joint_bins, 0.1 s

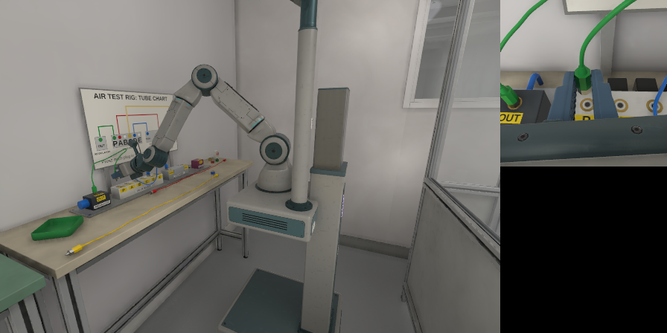R joints -12 42 26 114 37 -51 147, 654 274 109, 91 12 -40, 13 -99 0, 15. Torso joints 468. Base. Camera -229 847 376, 42 -87 -25, -90 -43 -1

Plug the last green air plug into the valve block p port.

128 128 128 128 128 127 128 0 128 128 128 128
